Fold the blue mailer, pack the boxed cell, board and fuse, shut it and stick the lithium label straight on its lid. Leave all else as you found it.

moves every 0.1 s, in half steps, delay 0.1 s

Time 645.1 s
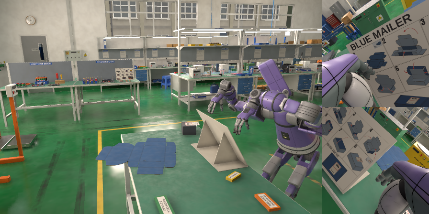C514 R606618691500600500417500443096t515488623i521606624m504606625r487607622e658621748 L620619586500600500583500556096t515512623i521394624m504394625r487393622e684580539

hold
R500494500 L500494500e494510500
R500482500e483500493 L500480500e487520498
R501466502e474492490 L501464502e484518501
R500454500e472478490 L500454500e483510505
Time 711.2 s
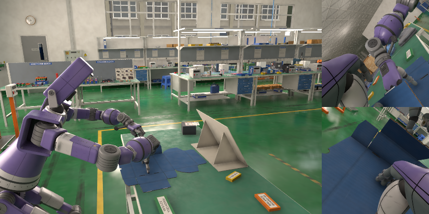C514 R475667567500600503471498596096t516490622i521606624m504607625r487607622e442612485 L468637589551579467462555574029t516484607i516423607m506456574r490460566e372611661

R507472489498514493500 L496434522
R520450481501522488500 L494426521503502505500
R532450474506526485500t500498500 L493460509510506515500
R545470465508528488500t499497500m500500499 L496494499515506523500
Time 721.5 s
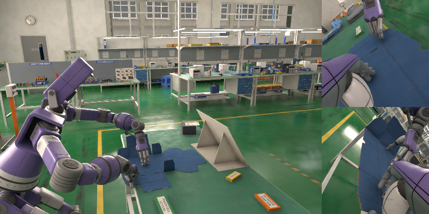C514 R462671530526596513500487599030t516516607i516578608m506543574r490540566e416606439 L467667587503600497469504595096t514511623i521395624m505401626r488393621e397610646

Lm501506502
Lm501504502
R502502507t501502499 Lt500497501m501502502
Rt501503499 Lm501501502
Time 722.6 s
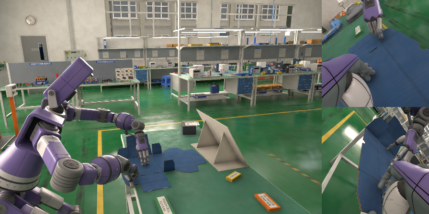C514 R462671530526596512500487599030t516515607i516578608m506543574r490540566e416606439 L467667587503600498469503595096t514509623i521395624m505400626r488393621e397610646

Lm500490500
R500494508504498501500 Lt503499501m500489500
R500484506506498500500 Lt504499501m500487500
R500476508508498500500t501504498 Lm500486500
R499472512510498501500 Lt504500500m499485499
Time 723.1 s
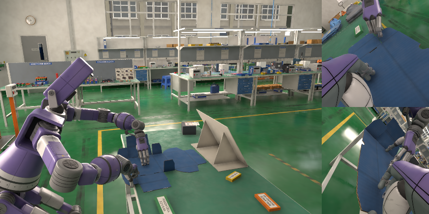C514 R462669530526595514499485599030t516516607i516578608m506543574r490540566e416605439 L467667587503600498469503595096t514508623i521395624m505400626r488393621e397610646

R498468516513498499500 Lm499484499
R494466521516496500500 Lm499487498
R493466527518494501500 Lt504499500
R491468533518494501500 Lm500497499
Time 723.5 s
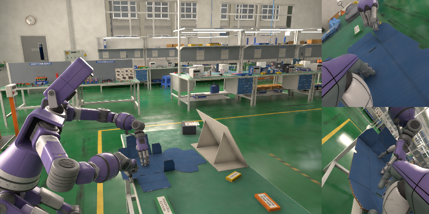C514 R461663531527594522498478598028t516517606i516578608m506543574r490540566e414604437 L467667587502600499469502595096t515509623i521395624m504388625r488393621e397610645

R488472544515496500500t501502499 Lt505499500m500501500
R485482554508498500500t501501499e520502516 Lm500504501
R483494562t501499500 Lm500506502
R482498566 Lm500508503
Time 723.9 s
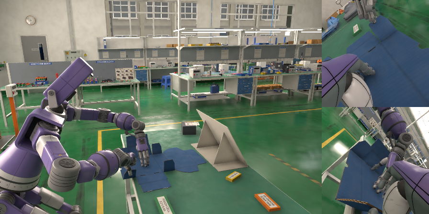C514 R458656540526591533494468594026t516519606i516578608m506543574r490540566e416604438 L467668587502600500470500595096t514510623i521395624m504383623r488393621e398609645

R479508567t500498500 Lm500510503
R479520569t500498500 Lt505499501m500512503
R483536562t500498500 Lm500514503
R485552554t500498500 Lm500515503
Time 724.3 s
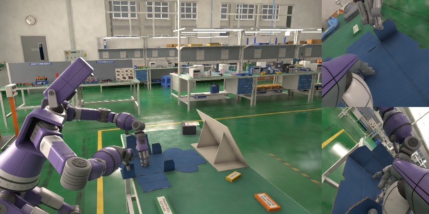C514 R453657554526591533494467594028t516518606i516578608m506543574r490540566e423609446 L467668587502600500470501595096t515511622i521395624m504384623r488393621e398609645

R490544535 Li501498499m501516503
R498520514 Lm501517503
R506480493 Li501497499m501519503
R510442478t499499500 Lt506497501m501519504
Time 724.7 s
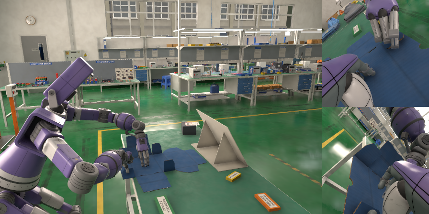C514 R451665562526591533494467594029t516516607i516578608m506543574r490540566e425617452 L467668586502600499470501595096t515512623i521396625m504387623r488393621e398610645

R510418470 Li500496499m500519504
R511414468e493442471
R529436456498500501500 Li499500500m500519503
R553474434493502502500 Li500501501
